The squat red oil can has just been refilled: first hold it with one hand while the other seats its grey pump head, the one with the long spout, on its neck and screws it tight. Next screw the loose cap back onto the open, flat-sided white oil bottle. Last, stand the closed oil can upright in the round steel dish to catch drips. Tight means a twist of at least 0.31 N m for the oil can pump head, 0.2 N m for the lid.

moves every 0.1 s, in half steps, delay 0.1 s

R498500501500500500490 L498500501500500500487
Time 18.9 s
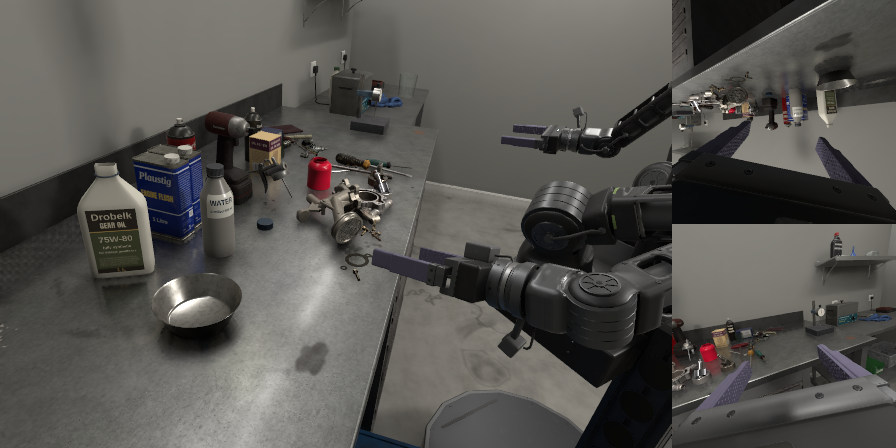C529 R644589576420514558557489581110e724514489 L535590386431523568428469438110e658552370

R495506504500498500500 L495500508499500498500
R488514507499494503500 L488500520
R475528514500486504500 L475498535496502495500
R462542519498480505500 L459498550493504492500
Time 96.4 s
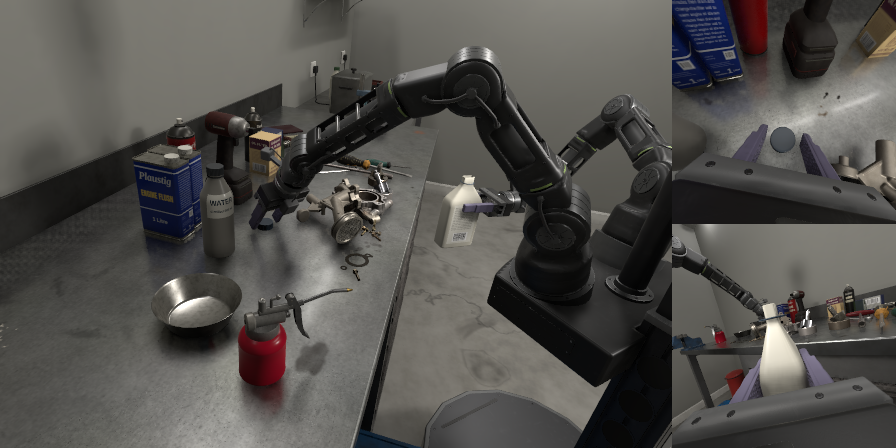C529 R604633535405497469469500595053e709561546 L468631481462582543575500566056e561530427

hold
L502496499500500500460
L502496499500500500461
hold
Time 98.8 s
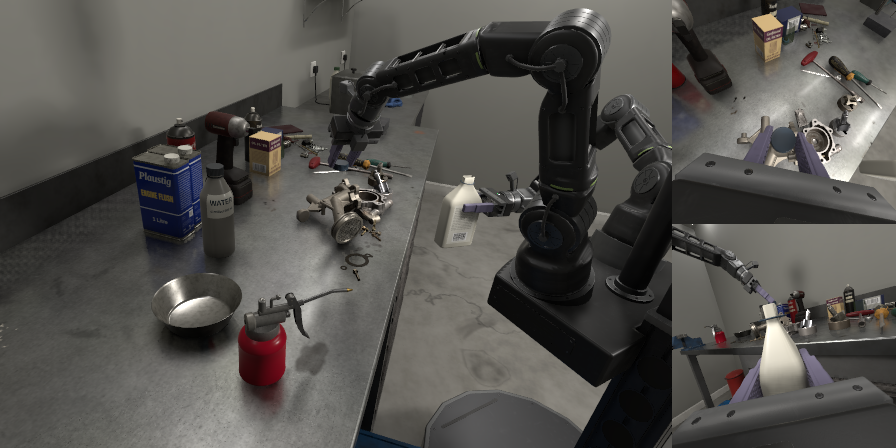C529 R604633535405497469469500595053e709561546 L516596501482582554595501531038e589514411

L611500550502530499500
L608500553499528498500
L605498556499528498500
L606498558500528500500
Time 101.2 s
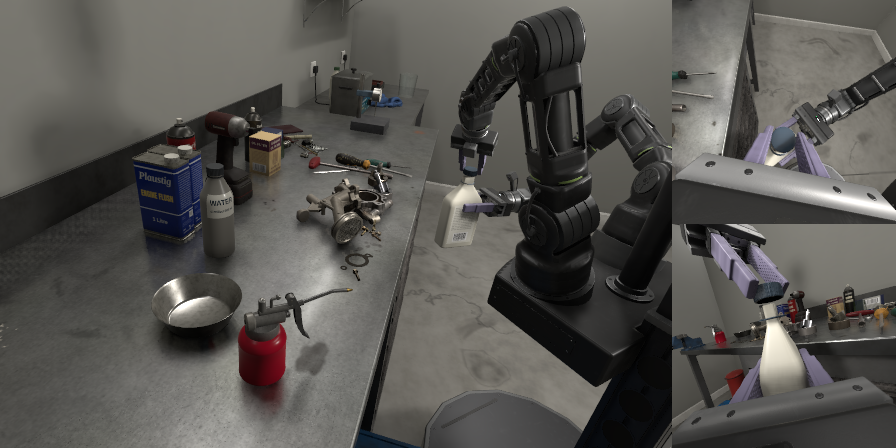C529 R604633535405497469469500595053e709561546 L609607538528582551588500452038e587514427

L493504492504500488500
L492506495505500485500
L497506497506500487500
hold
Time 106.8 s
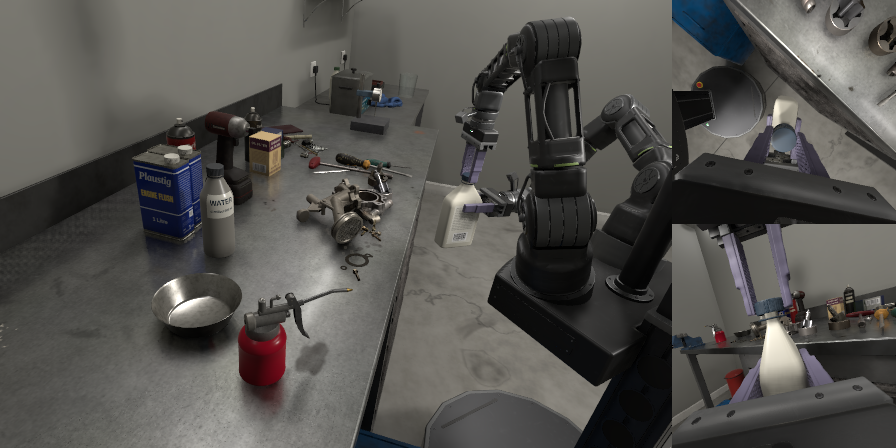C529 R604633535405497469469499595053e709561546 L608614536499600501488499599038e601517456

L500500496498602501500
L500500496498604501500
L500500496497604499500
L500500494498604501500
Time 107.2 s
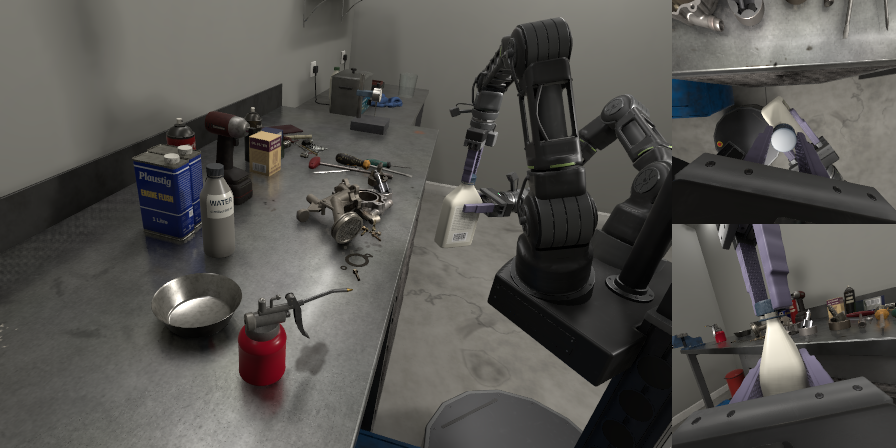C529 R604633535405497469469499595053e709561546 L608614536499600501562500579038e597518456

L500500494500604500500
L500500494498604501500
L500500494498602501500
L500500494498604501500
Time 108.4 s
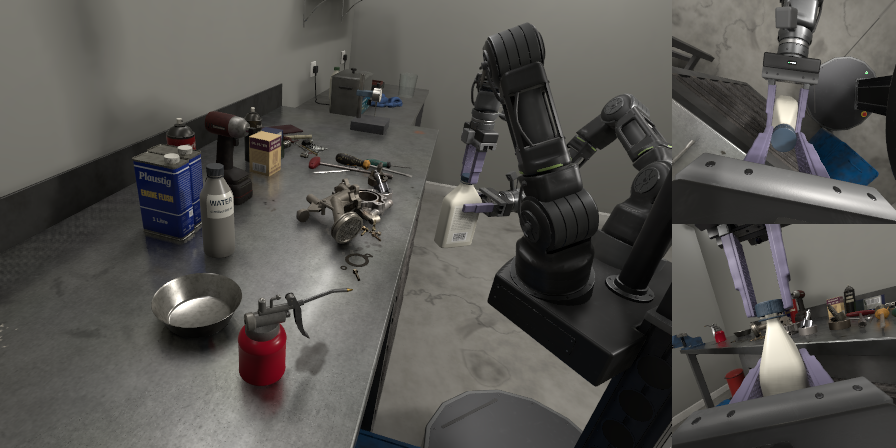C529 R604633535405498469469499595053e709561546 L608614536500600501511501401038e587522457

L497500497498604501500
L497500497499604503500
L499500496501596502500
L499500496500570500500
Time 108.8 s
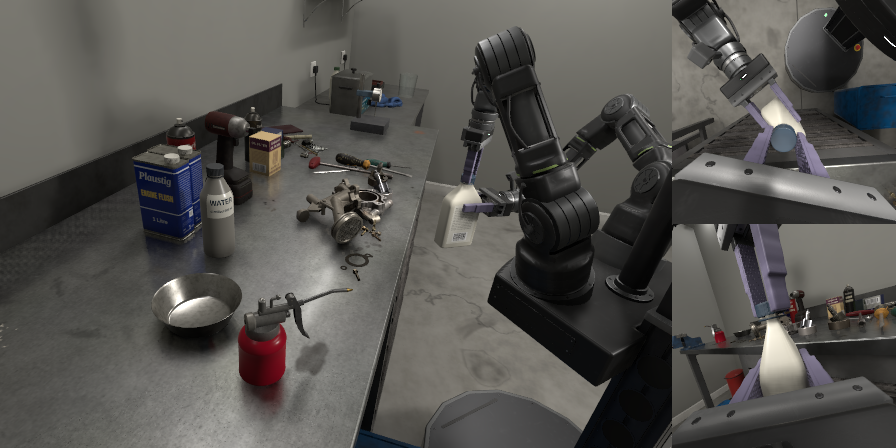C529 R604633535405497469469500595053e709561546 L608614536500600500437500422038e583523458

L499500496500544500500
L499500496501532502500
L499500496501530502500
L499500496500528500500
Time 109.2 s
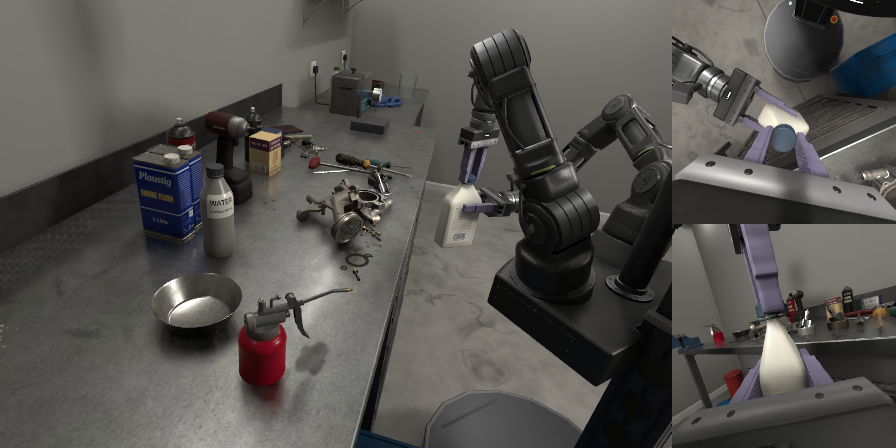C529 R604633535405498470470499595053e710561546 L608614536500600501415500447038e581524458

L499500496500526500500
L500500496498522501500
R499498498500498500500 L499498498500494500500
hold
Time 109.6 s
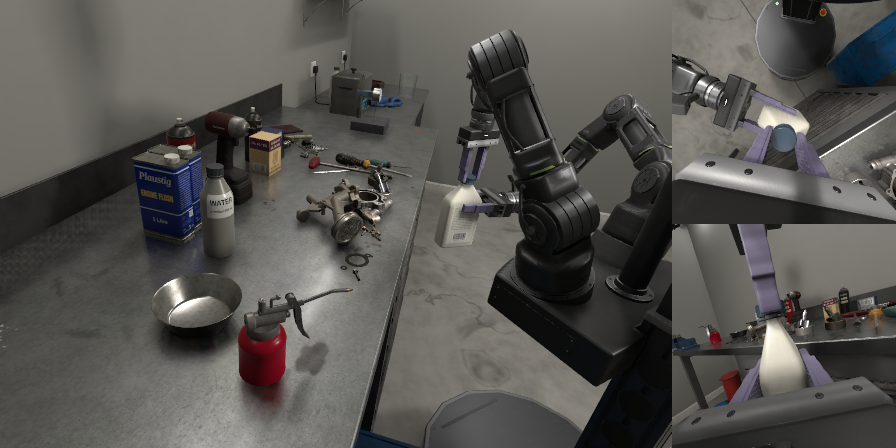C529 R604633535404498473473499596053e710561546 L608614536500600501410501456038e581525458

R499498498
R500498496500502500500
hold
L501498497500498500520
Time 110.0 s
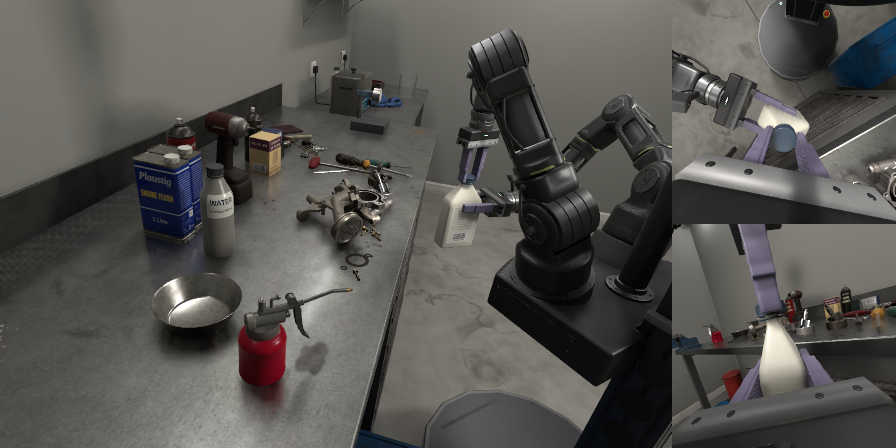C529 R604633535404498471471499596053e710561546 L608614536500600501412501453038e581525458

hold
hold
hold
hold
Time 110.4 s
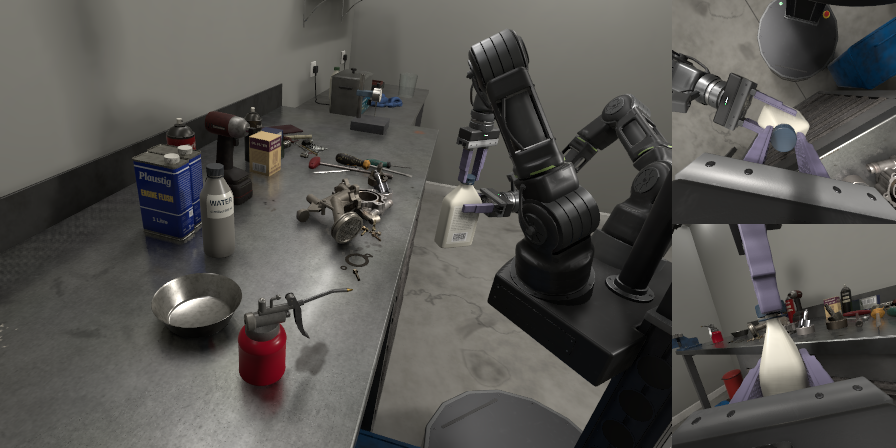C529 R604634535404498471471499596053e710561546 L608614536500600501412501453041e581525458

hold
hold
hold
hold
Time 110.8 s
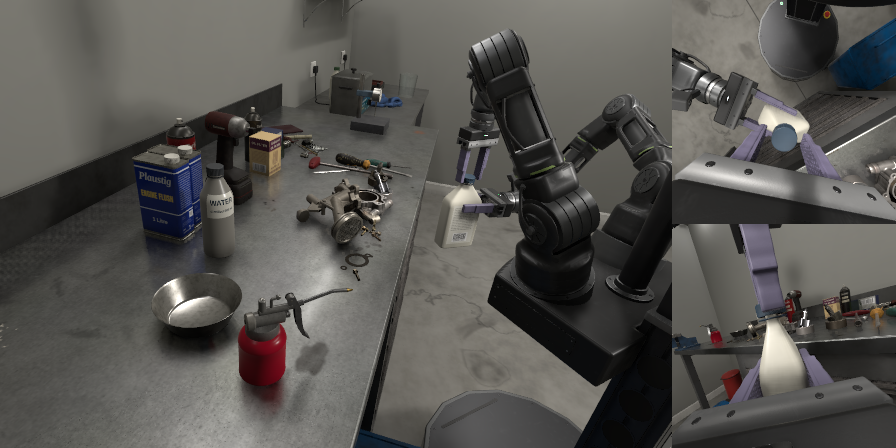C529 R604634535404498472472499596053e710561546 L608614536500600501412501453058e581525458

hold
L499498498500498500500
L501498497499496498500
L500498496494490496500
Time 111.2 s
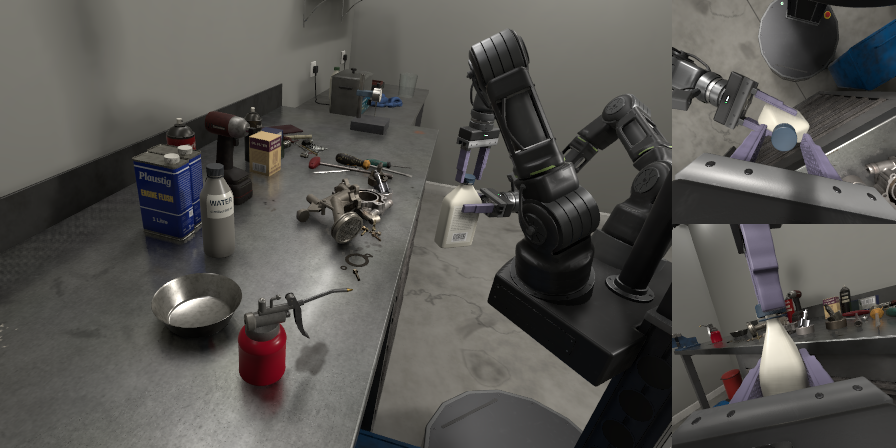C529 R604634535404498472472499596053e710561546 L608614536501600501412501452058e581525458

L500498496488482492500
L503498497481470484500
L504498494476458477500
L504498494472450472500
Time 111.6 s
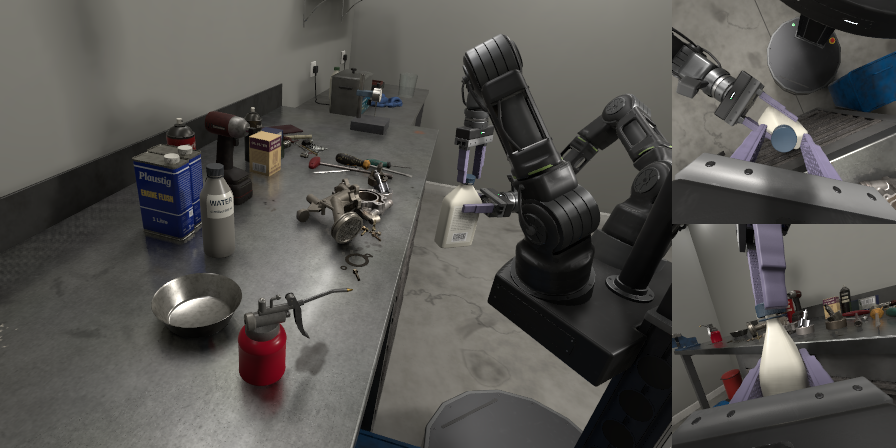C529 R604634535404498472472499596053e710561546 L609614536511599490423502436058e580528461

R499496498 L505496496472446466500e481530522
L506498498474442461500e487518511
L506496500479442457500
L506496500483444455500
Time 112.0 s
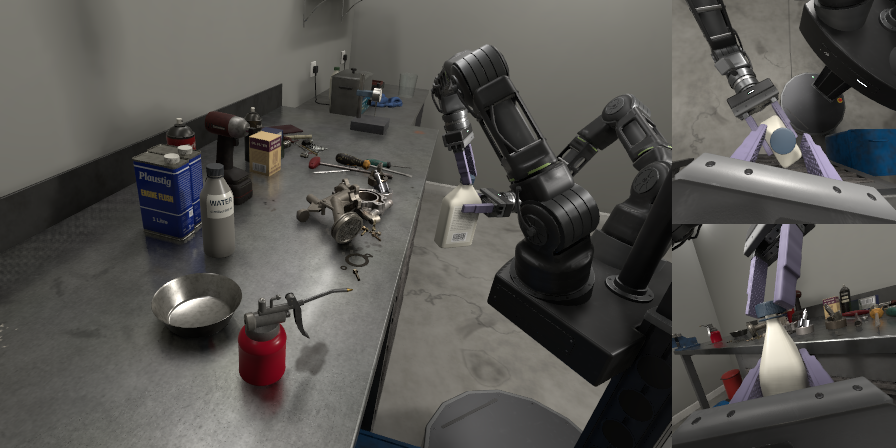C529 R604634535404498472472499596053e710561546 L610614535543589482457503410058e576533465

L504498500489444455500
L504498500492446458500
L503496501496454463500
L501498502499464470500
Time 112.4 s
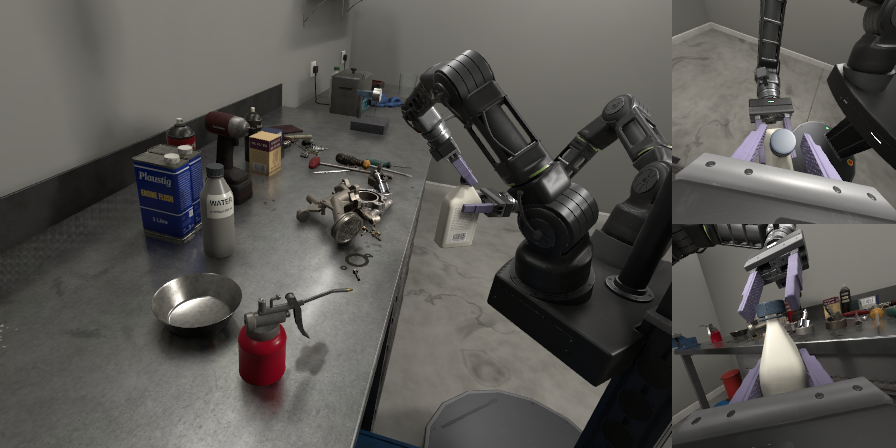C529 R604634535404498472472499596053e710561546 L610614536573568500498502400058e567535459

L501498502500474478500
L500498500501486487460
L501498497500494496460
L501500497500500500460
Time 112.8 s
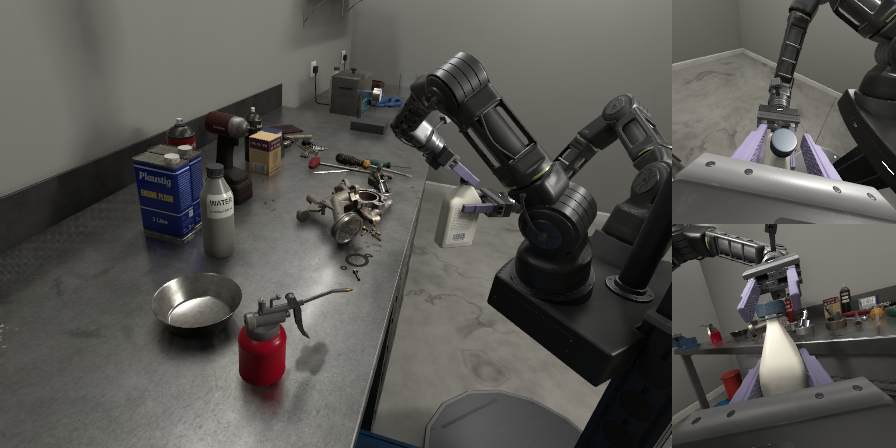C529 R604634535404498472472499596053e710561546 L610613537581557513515501401058e562536453

hold
L501498497500500500460
L501498497500500500460
L501498497500500500461
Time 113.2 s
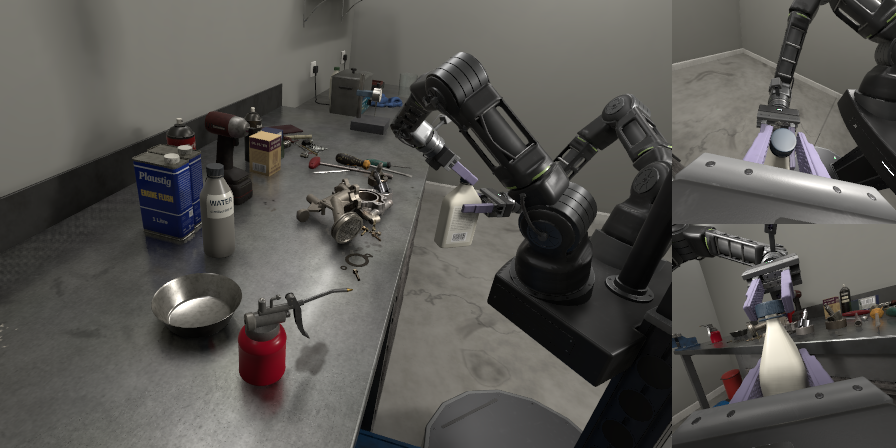C529 R604634535404498472472499596053e710561546 L610613537581557513515501401039e562536452

hold
hold
hold
R501496497501500502540
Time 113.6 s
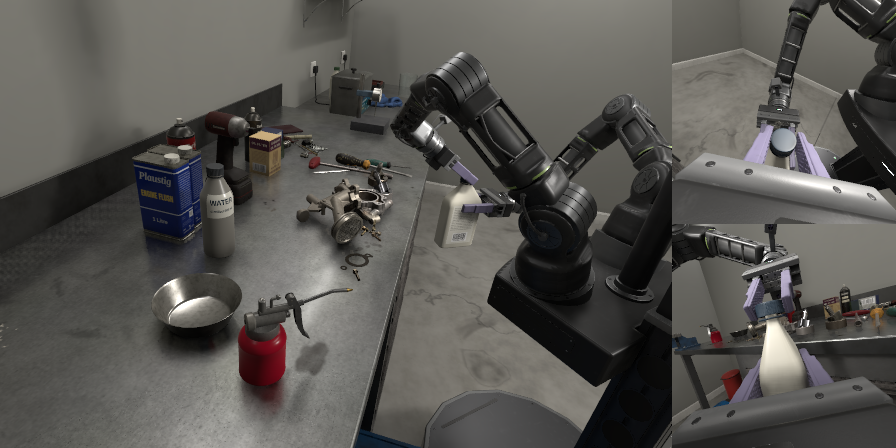C529 R604634535404498472472499596053e710561546 L610613537581557513515501401038e562536452

R501496497501500502540
R501496497500500500540
R502498499500500500539
R502500499
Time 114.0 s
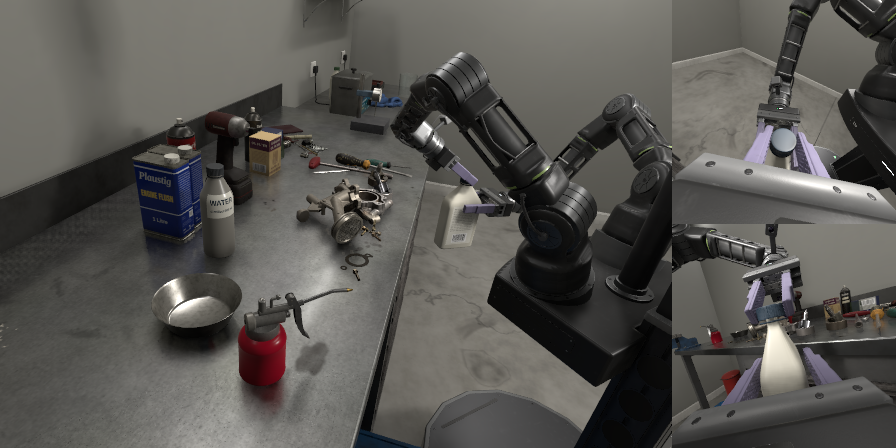C529 R604633535404498472472499596070e710561545 L610614537581557513515501401038e562536452

hold
hold
hold
hold
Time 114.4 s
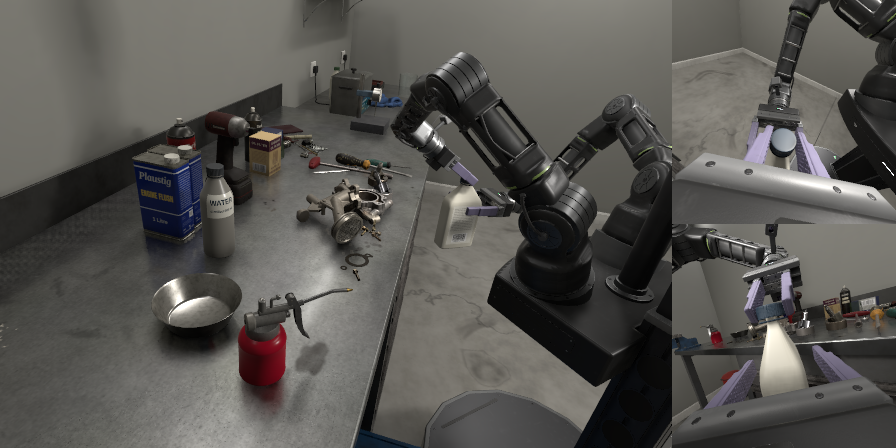C529 R604633535404498472472499596095e710561546 L611614537581557513515501401038e562536452

hold
L499488498
L499478498
L501460497
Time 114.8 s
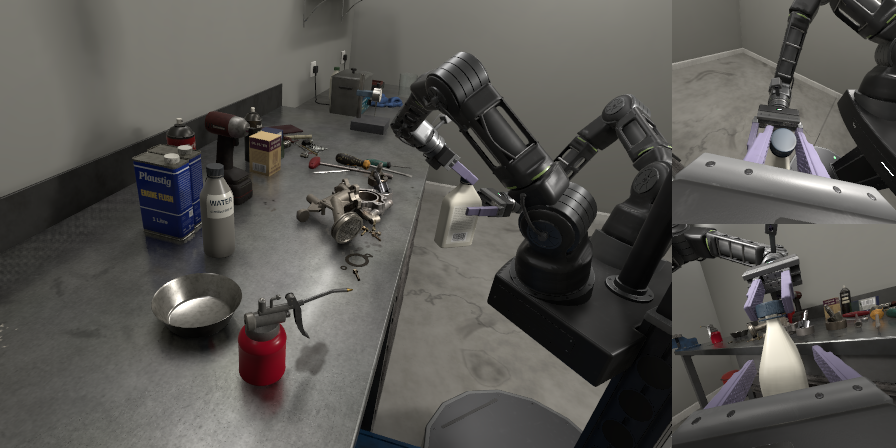C529 R604633535404498472472499596095e710561546 L610613537581557513515501401038e563536452

L501440497
L499414498
L499398498
L499394498
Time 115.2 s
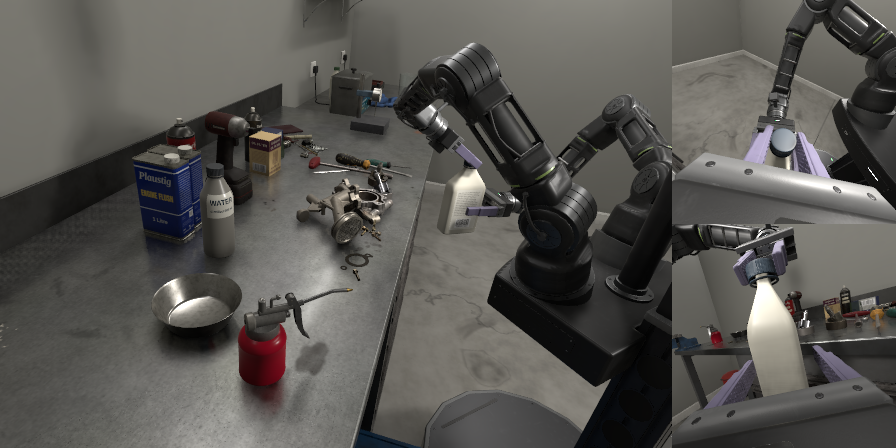C529 R604633535404498472472499596095e710561546 L610598537581558513515501401038e565531449

L497396499502498499500
L487404499502490499500
L471414498501482497500
L453430495499470498500
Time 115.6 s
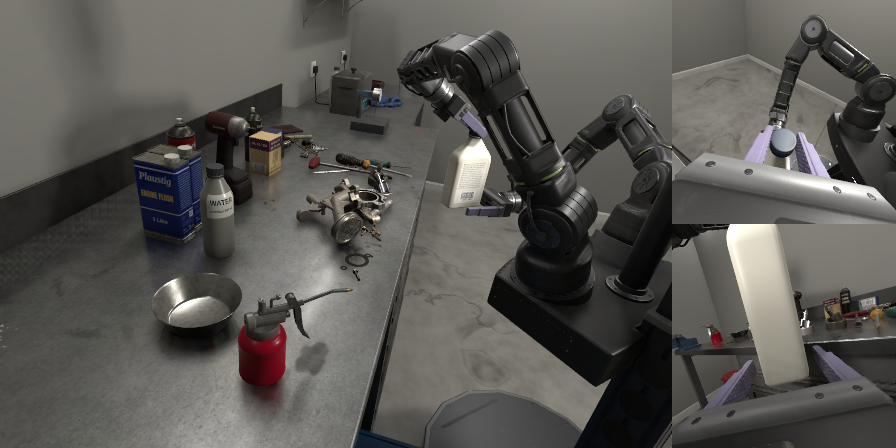C529 R604633535404497472472499596095e710561546 L608577537580558518521501402038e570525443

L438442494500462500500
L425448490500456500500
L416452487502454499500
L407454480500452500500
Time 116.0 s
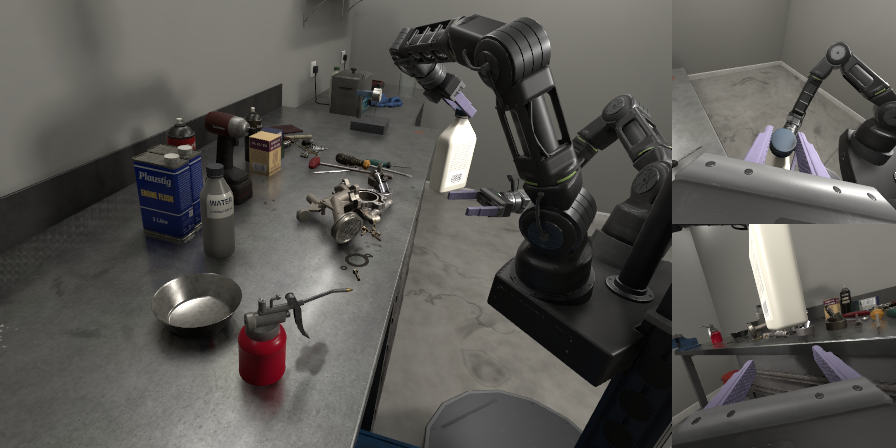C529 R604633535404498472472499596095e710561546 L593565535571557541549501413038e576519431

L403454475500452500500
L400454468500454500500
L397452460502454499500
L396456452500454500500
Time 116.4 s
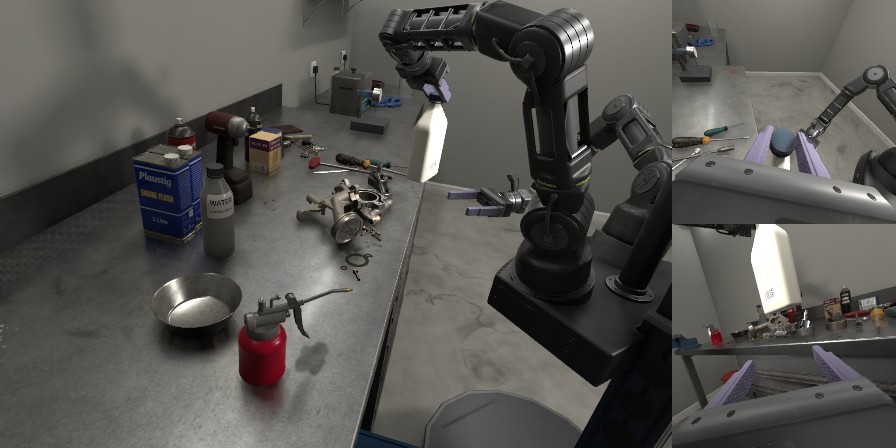C529 R604633535404498472472499596095e710561546 L571555530552557564577501436038e585515419

L398460445500456500500
L399464438500456500500
L401468433500456500500
L405472425500458500500
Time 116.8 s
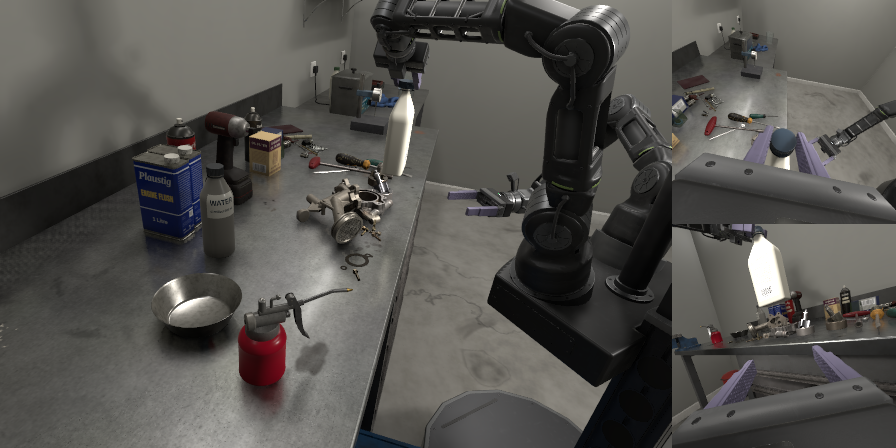C529 R604633535404498472472499596095e710561546 L548547517527557577594501466038e594513412

L409476419500458500500
L413476413500456500500
L420476409500456500500
L425474405500456500500
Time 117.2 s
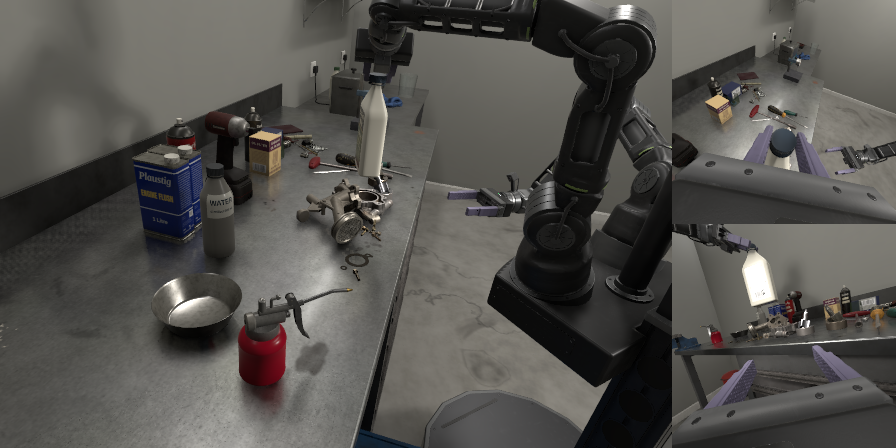C529 R604633535404498472472499596095e710561546 L528543499501557582600500499038e602512407

L430474402500454500500
L436472400501452502500e547496499
L444472399501452502500
L449472402500452500500
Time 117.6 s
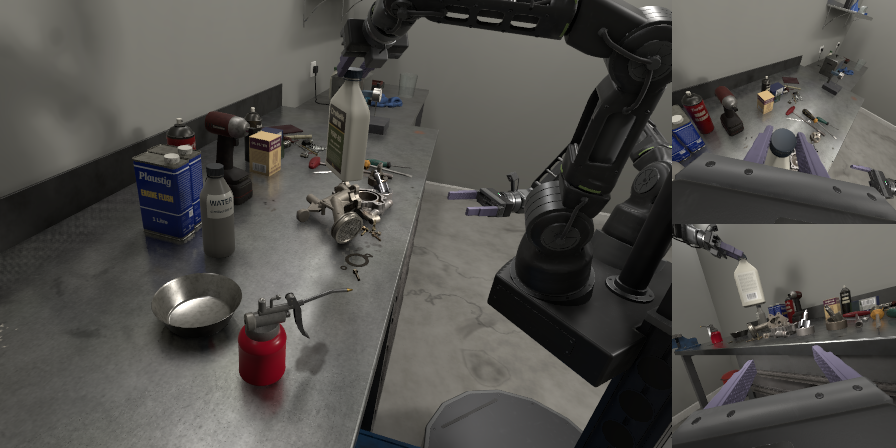C529 R604633535404498472472499596095e710561546 L512538478472557577594500534038e611511405

L453470406500452500500
L446468414500452500500
L433468421501452502500
L417470429501454502500e480494531
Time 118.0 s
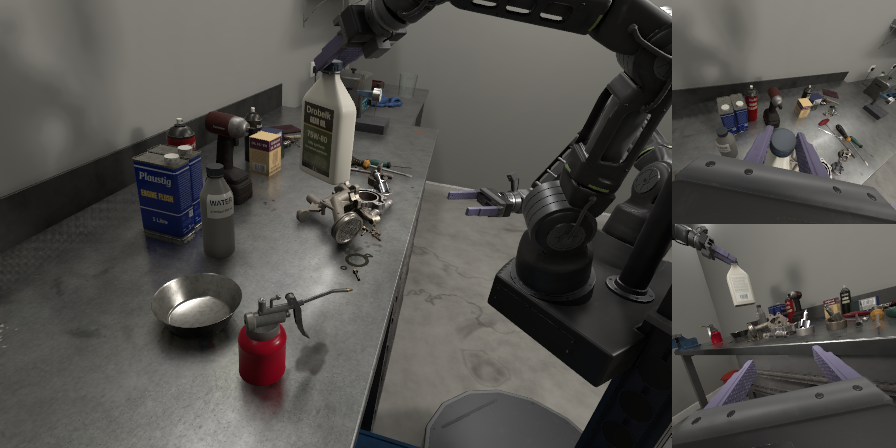C529 R604633535404498472472499596095e710561546 L500532458447557562576500565038e618511407

L405470436501456502500e459494533
L397470443501456502500e440496527
L390470448501458502500
L389472451501460502500
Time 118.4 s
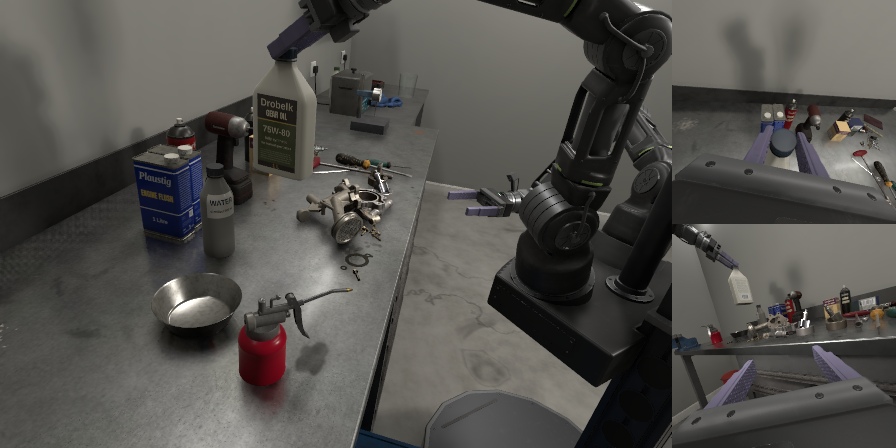C529 R604633535404498472472499596095e710561546 L478526445429558541550500587038e610510414

L388476453501460502500
L387482458501462502500
L386492460500466504500
L389506463500468504500
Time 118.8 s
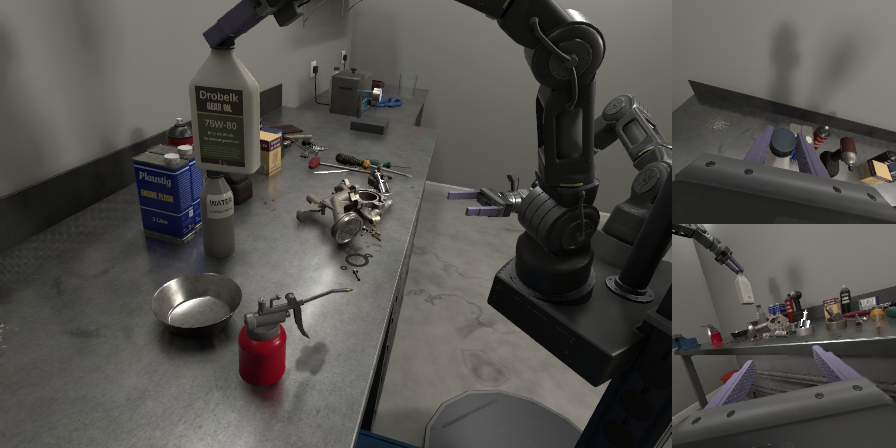C529 R604633535404498472472499596095e710561546 L456523436422559521526500597038e588514414

L395518467501472504500
L405538476501476502500
L418560482499480503500
L430578486499484503500
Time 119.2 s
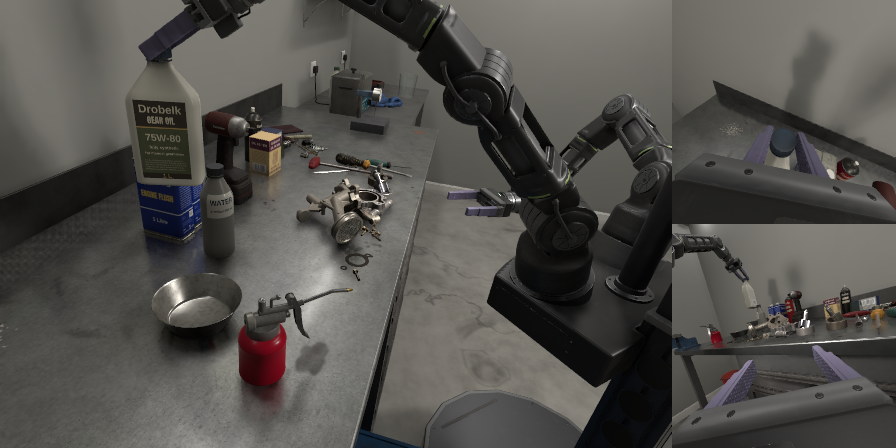C529 R604633535404498472472499596095e710561546 L429531427419558502502499600038e561530417

L439588487499488503500
L445596491498490501500
L448600492500492500500
L450598493500494500500
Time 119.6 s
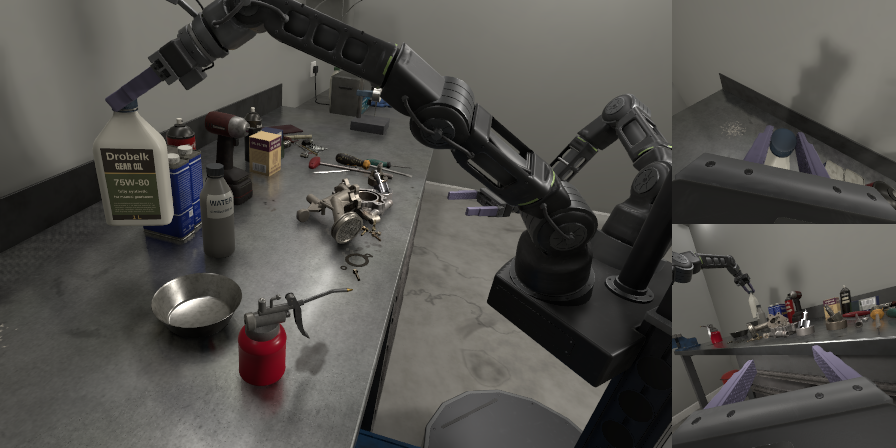C529 R604633535404498472472499596095e710561546 L415552425419558494492500600038e550542421

L459592492498496501500
L471578496499496503500
L481562496
L495540498
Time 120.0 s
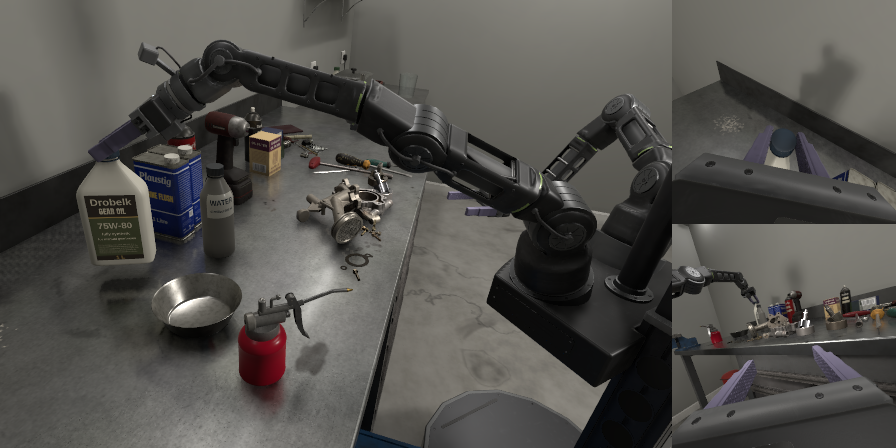C529 R604633535404498472472499596095e710561546 L406573423418557491489500599038e544554423

L502528499
L506510500500500500500
L506502500
hold
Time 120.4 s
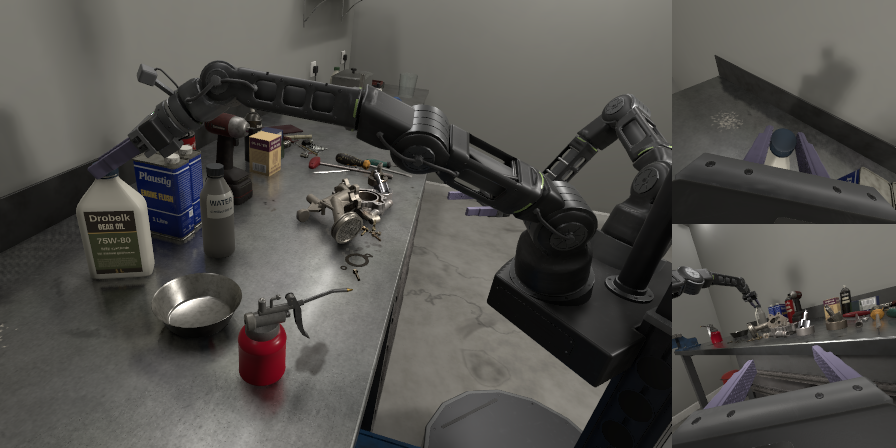C529 R604633535404498472472499596095e710561546 L405579423419557491489500599038e544554422

hold
L504500499500500500524
hold
hold
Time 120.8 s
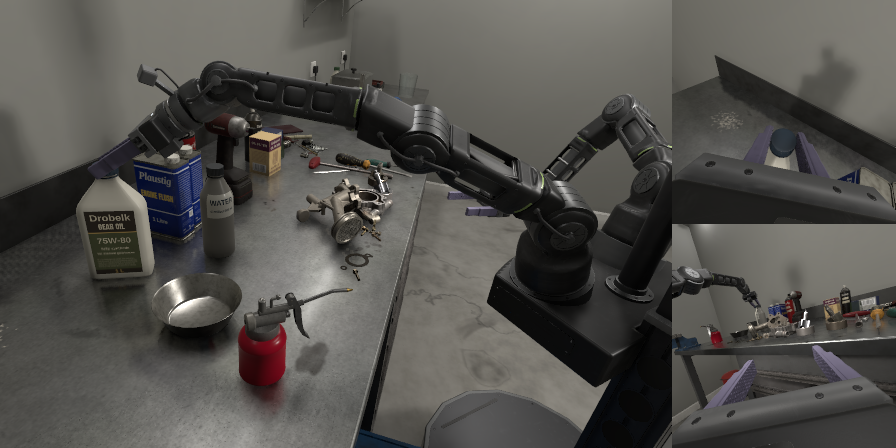C529 R604633535404498472472499596095e710561546 L405579423418557491489500599038e544554422

hold
hold
hold
hold
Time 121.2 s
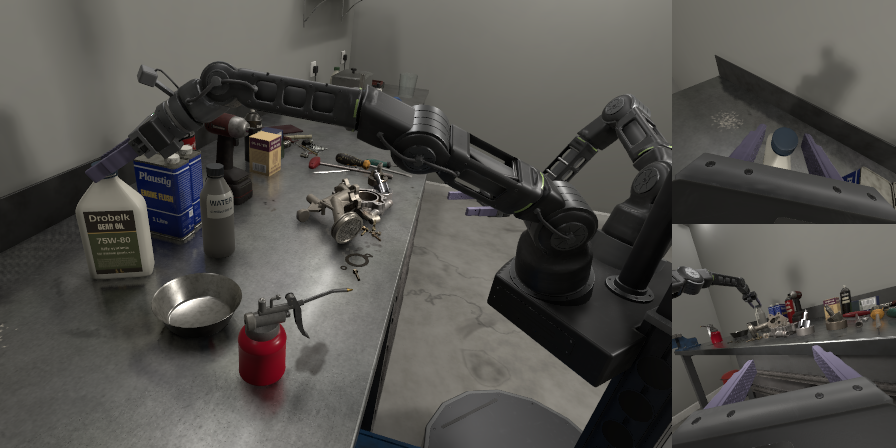C529 R604633535404498472472499596095e710561546 L405579423418557491489500599062e544554421

hold
hold
hold
L504496500
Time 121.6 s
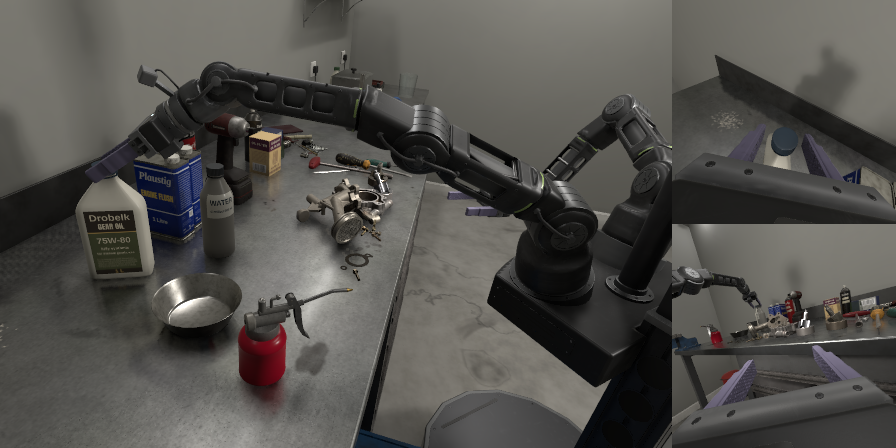C529 R604633535404498472472499596095e710561546 L405579423419557491489500599062e544554422

L509492501
L515484501
L526476501
L540470498500498500514
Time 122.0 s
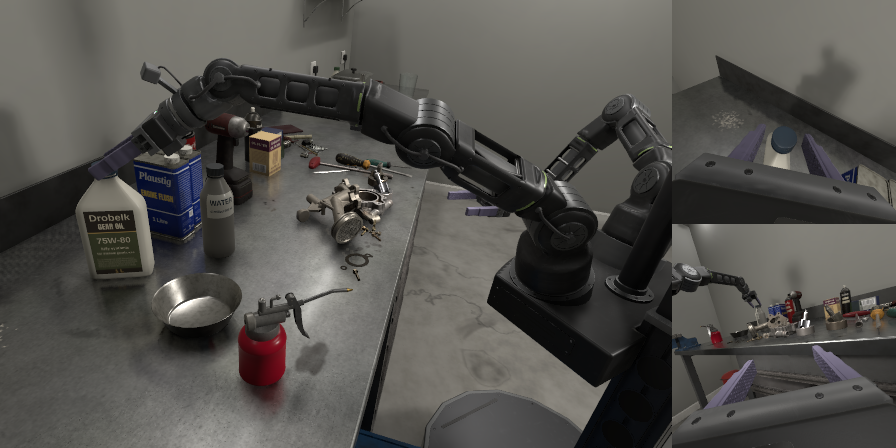C529 R604633535404498472472499596095e710561546 L407577424418557491489500599062e545551421

L556468489501496497500
L570474475502494495500e555430470
L579488461503492492500
L583502449505488490500
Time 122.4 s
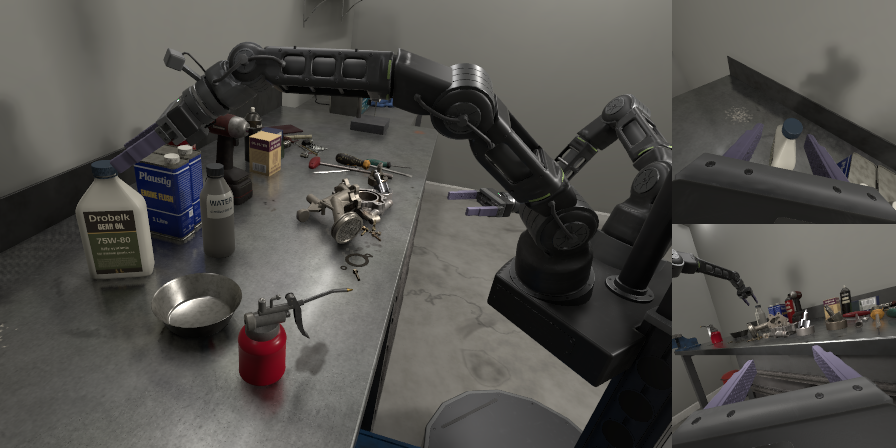C529 R604633535404498472472499596095e710561546 L419572420420559488485499599075e556536416

L590514438506484487500
L592520433507484484500
L593522430507482484500
L593522430506482487500
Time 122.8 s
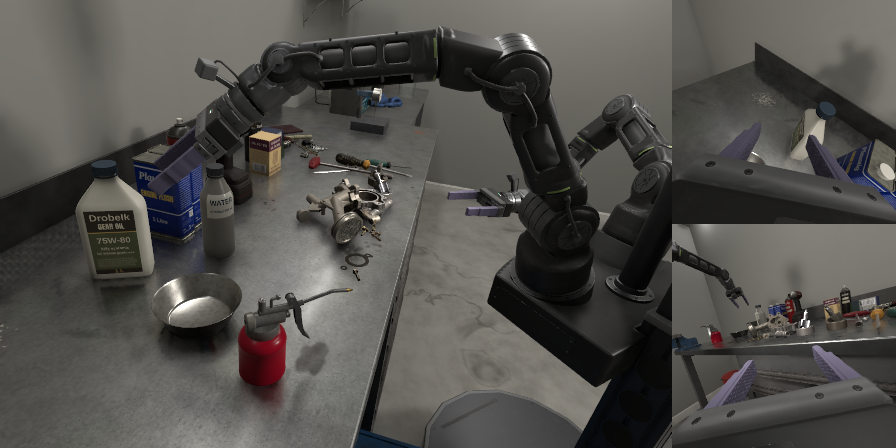C529 R604633535404498472472499596095e710561546 L438575406427566483474497597076e570524412

L593522430506482487500
L592522428505482485500
L592522428503482486500
L592522428504480488500
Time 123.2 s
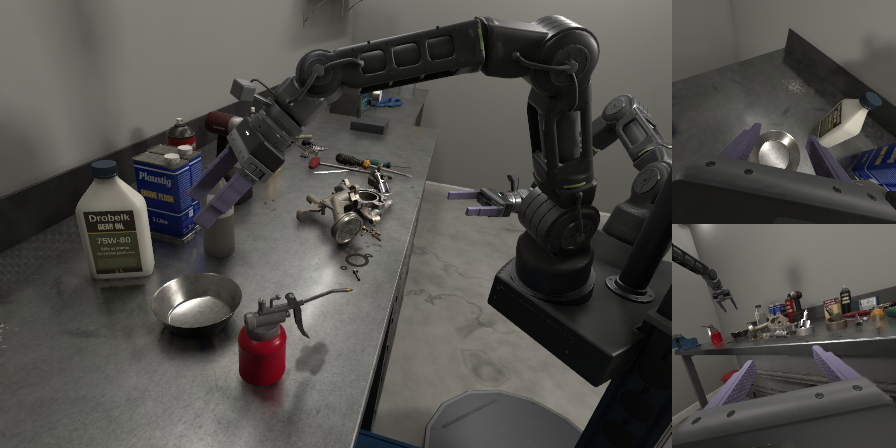C529 R604633535404498472472499596095e710561546 L458581391437573476461496592076e583516411

L593522430504480488500
L591522431504482488500
L586524435502482489500
L573526444503484490500
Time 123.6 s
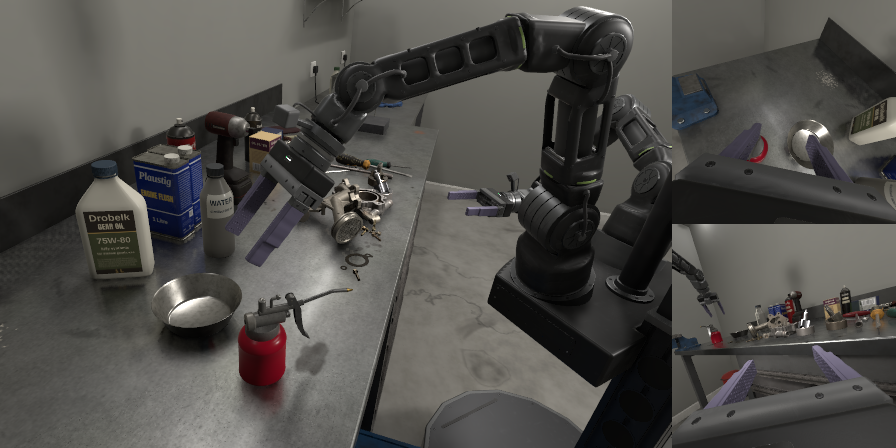C529 R604633535404498472472499596095e710561546 L476585378445578470449497586076e594512412

L558524456502488493500
L540520470500492494500
L523512483500496496500
L512506491
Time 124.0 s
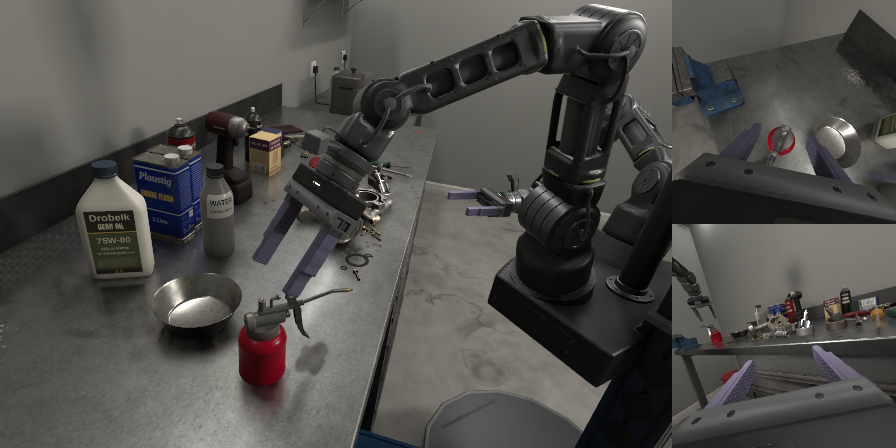C529 R604633535404498472472499596095e710561546 L489591367453582466441500581076e599511413

L505502496500498500500
hold
hold
hold
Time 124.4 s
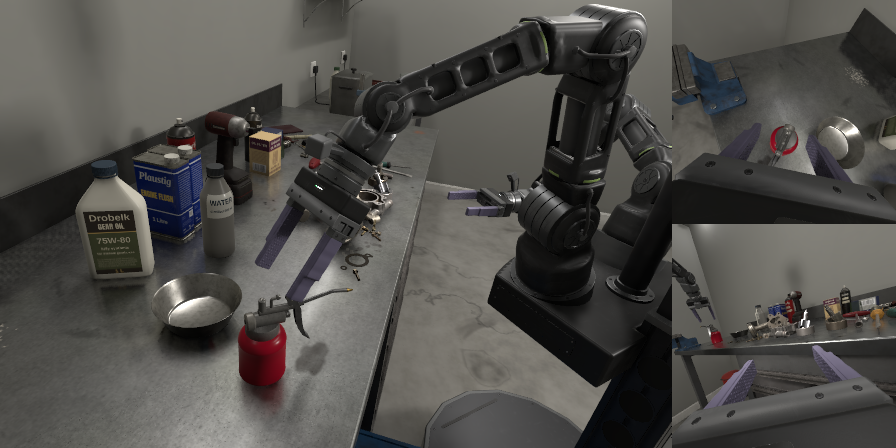C529 R604633535404498472472499596095e710561546 L490592367454582466440500580076e599511413

L500504500500500500492
L497510499500502500500
L495520498
L493528498500502500500
L490538497
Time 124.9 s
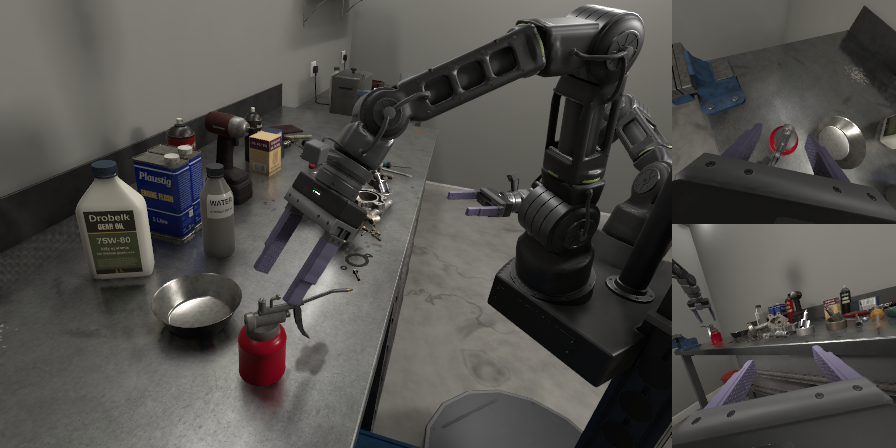C529 R604633535404498472472499596095e710561546 L489594367454582466441500581069e597512413

L488544496498504501500
L486546497
L489544498501504502500
L489538498
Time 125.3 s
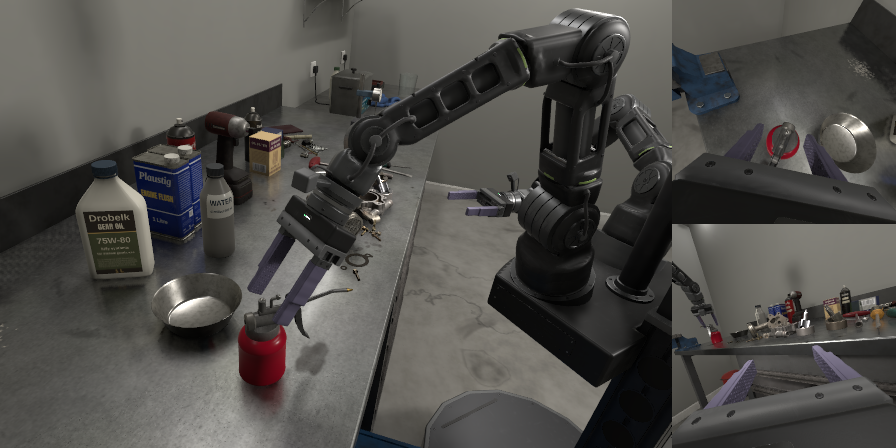C529 R604633535404498472472499596095e710561546 L486604366453582466443501582068e592513411

L490530497500502500500
L495522498498502501500
L497514499
hold
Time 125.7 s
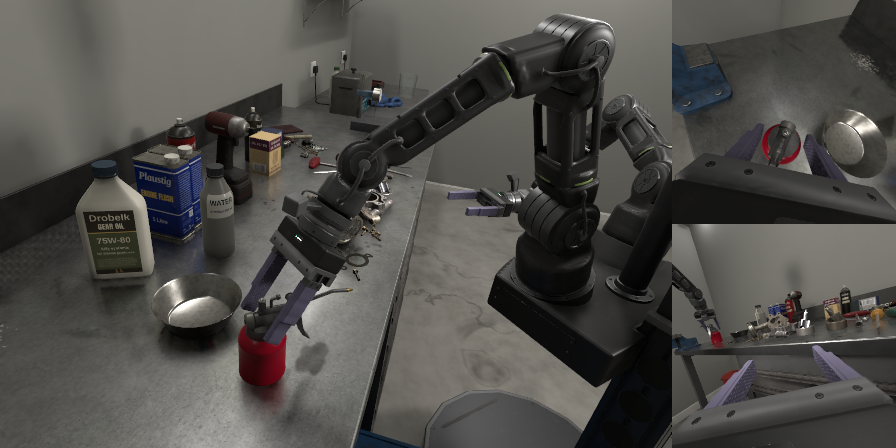C529 R604633535404498472472499596095e710561546 L484611366452581467444501583068e587515410

L502500499
L502498499
L502498499500500500460
L502498499500500500460
L502498499500500500460
